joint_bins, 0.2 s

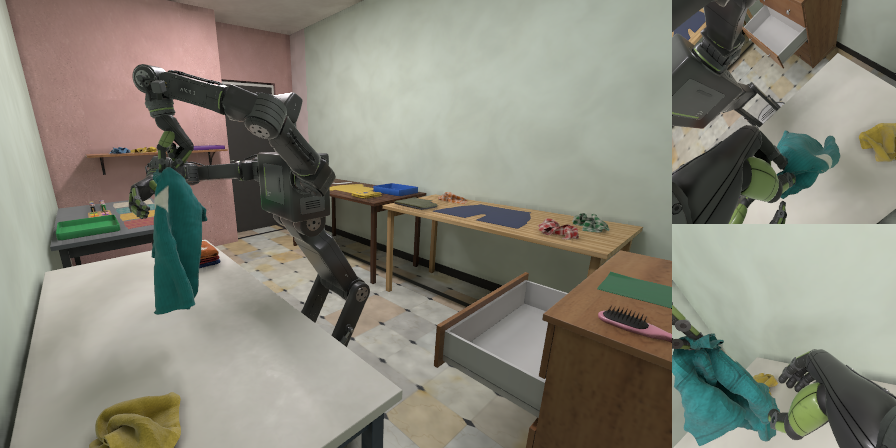R joints 87 31 -76 99 80 -39 76, 516 77 1170, -19 80 -58, 97 24 1, 39, tips 15 20 124, 21 74 126, 3 74 125, -12 75 122, -27 77 109. L joints 132 25 -107 67 127 -115 -142, 489 188 1284, 47 0 -88, 88 -10 47, 0, tips 16 -37 124, 17 -52 126, 6 -45 62, -10 -43 56, -22 -42 51. Torso joints 463. Base. Camera 642 1142 1370, -57 -78 -27, -81 59 -2

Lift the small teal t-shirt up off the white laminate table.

130 128 127 137 103 124 161 104 128 128 128 128 128 128 128 128 128 128 128 128 128 128 128 128 128 128 128 128 128 128 0 128 128 128 128 128 128 128 128 128 128 128 128 128 128 128 128 128 128 128
